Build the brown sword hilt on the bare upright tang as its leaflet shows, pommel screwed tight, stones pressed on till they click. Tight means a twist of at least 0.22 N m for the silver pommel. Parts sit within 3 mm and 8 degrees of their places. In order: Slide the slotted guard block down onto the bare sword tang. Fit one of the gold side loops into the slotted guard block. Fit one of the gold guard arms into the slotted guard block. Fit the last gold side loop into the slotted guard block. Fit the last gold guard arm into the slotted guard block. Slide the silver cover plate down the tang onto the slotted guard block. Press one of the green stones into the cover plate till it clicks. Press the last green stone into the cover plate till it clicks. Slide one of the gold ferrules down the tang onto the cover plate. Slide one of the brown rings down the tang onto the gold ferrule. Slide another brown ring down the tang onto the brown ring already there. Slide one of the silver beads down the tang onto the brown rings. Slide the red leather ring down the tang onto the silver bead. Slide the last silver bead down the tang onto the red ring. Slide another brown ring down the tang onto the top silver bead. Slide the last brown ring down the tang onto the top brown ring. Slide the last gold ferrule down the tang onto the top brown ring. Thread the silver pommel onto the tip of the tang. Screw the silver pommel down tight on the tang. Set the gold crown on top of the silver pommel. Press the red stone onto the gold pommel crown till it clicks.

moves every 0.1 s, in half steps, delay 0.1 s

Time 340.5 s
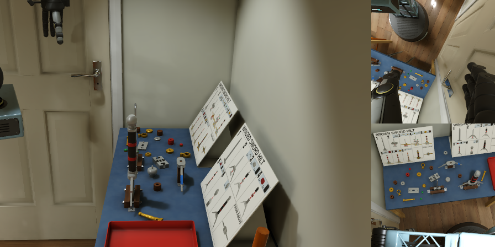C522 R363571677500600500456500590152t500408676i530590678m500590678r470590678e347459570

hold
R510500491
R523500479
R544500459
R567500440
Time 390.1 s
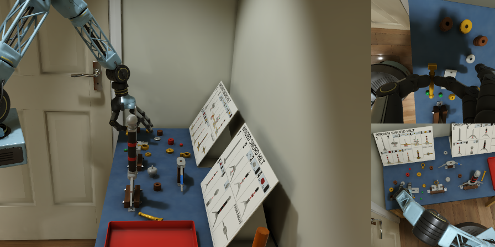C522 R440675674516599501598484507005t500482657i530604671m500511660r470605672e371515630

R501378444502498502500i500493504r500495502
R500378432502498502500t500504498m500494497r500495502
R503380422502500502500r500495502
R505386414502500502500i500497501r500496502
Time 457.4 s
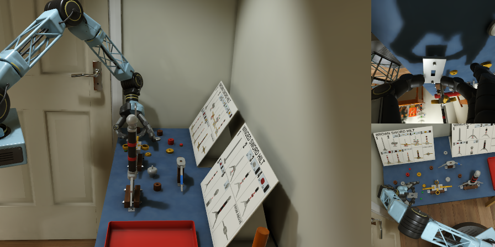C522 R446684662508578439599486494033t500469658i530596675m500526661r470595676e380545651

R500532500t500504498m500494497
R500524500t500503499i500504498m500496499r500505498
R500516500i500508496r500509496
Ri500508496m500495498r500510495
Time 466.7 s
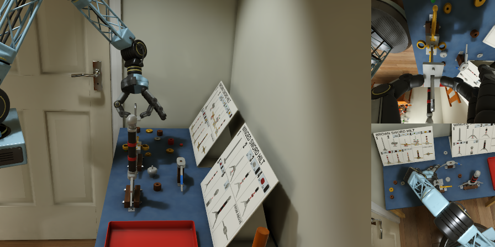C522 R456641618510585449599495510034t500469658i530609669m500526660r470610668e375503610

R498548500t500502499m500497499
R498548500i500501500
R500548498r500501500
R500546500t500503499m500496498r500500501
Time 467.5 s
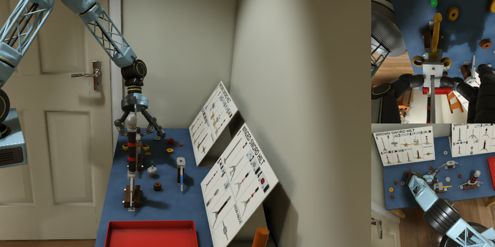C522 R455661618509585448599495510034t500469658i530609669m500526660r470609669e382513620

R500512500r500501499
R500504500i500501500m500497498
hold
hold
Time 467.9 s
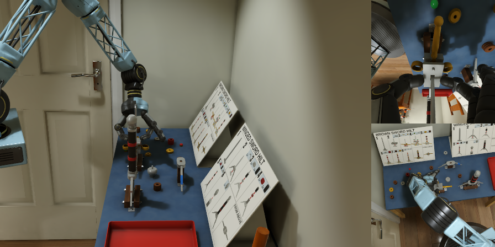C522 R455665618510585449599495510034t500469658i530608669m500526661r470610668e384515622

R500496500
R500490500
R500484500
R500480500
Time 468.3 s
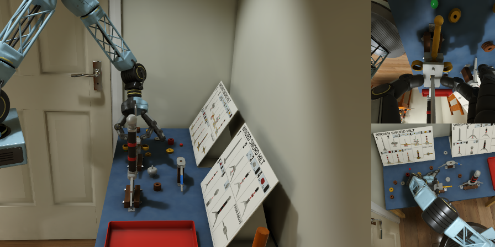C522 R455664618510585449599495510034t500469658i530609669m500526660r470610668e383514621

R500470500
R500460500
R500448500
R500440498
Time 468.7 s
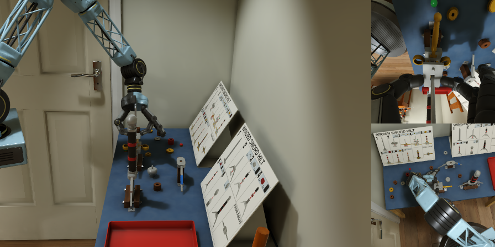C522 R455658618510586449599495510034t500469658i530609669m500526660r470610668e381511618

R500436500
R500434500
R500436500t500503499i500499500m500496499r500499501
R500436500i500498501m500495499r500497502
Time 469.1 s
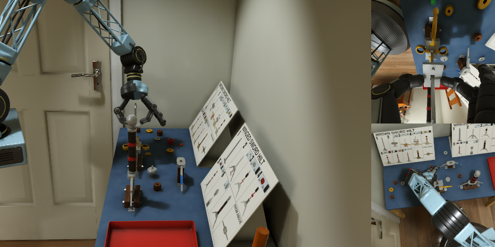C522 R455646618510586449599494510034t500469658i530609669m500526660r470610668e376504611

R500436498i500496502m500494498r500494503
R500434500i500494503m500495498r500495503
R500436500t500504499i500494504r500495503
R500438500t500503499i500496502r500497502
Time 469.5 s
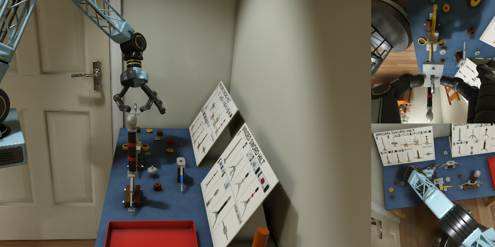C522 R455633618510586449599494510033t500469658i530607670m500526661r470606671e372499605

R500444500i500497502r500496502
R502454500
R502468500m500496498r500499500
R500480500t500502499i500503498r500503498
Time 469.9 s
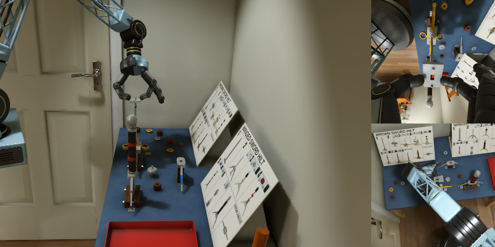C522 R455619618510586449599494510033t500469658i530601673m500526661r470601673e368496599

R500490498i500506497r500506497
R500496500i500507496m500497499r500507496
hold
hold
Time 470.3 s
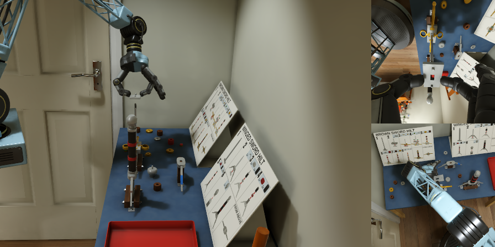C522 R455616618510585449599495510033t500469658i530606671m500526660r470606671e367495598

R500494500i500502499r500502499
R500486500
R500480500
R500480502
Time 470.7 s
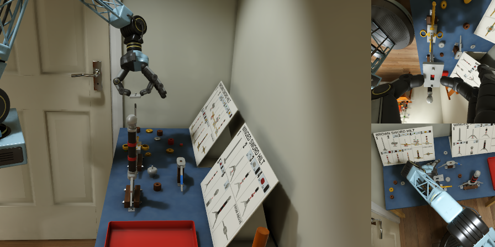C522 R455616618510585449599495510034t500469658i530609669m500526661r470609669e367495598

R497490514
R494504530
R489524557500502500500
R487540577500504498500
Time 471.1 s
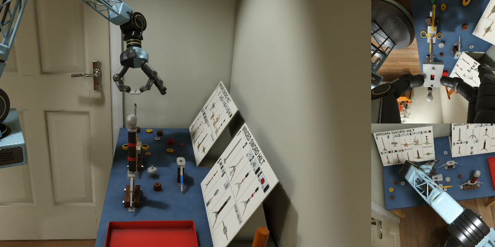C522 R455613621510585449599494510034t500469658i530609669m500526661r470609669e367495598

R481560591498506498500m500496498
R480578597498508498500
R479596591500508498500t500503499i500499500r500498501
R481606579500508498500i500498501m500495498r500496502
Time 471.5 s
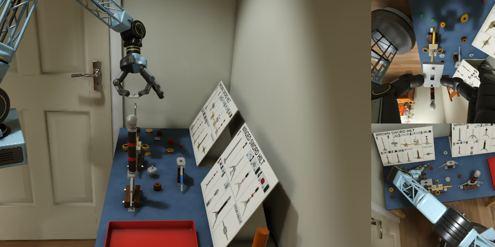C522 R451625639509585447600493505034t500469658i530609669m500526660r470609669e371503613

R482616563502508496500t500504498i500496502m500494497r500494503
R487624553502510496500i500492504r500492504
R489626543502510496500t500505498i500492505m500493497r500492504
R490626539502508498500i500492504r500493504
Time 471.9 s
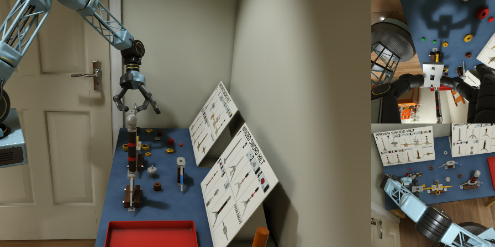C522 R448649654507584446600491499033t500469658i530605671m500526660r470604672e376518630

R492620539502506498500i500493503r500495503
R494608536502506498500i500496502r500496502
R494584532502506496500i500497501
R496562526
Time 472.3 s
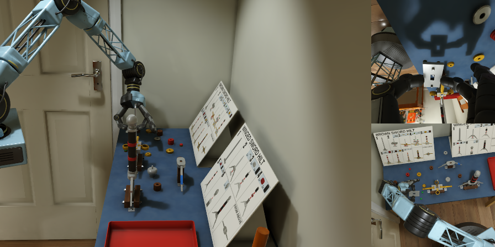C522 R446674662505584446599490493033t500469658i530596675m500526660r470596676e381535644

R499548516
R500544506
R502538500t500504498
R500530500t500503499i500502499m500496499r500502499
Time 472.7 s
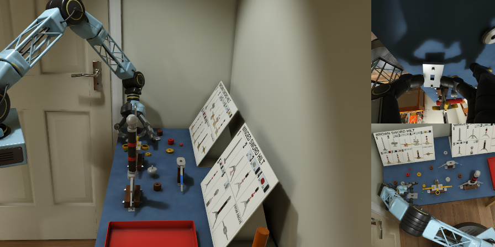C522 R446686666505584446599488492033t500469658i530594676m500526660r470595676e382544649

R500522500t500502499i500507497m500497499r500507497
R500516500i500509496r500510495
R500512500500500502500t500503499m500495498
Ri500502499r500503498
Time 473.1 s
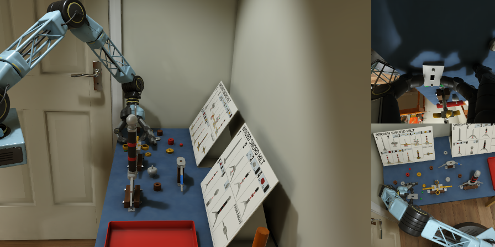C522 R446690666506584446599487492034t500469658i530602673m500526661r470600674e383546651

Rt500504498i500496502m500494497r500498501
Ri500493504m500493497r500495503
Rt500503499i500494503m500495498r500496502
Rt500501500i500499501m500498500r500501500
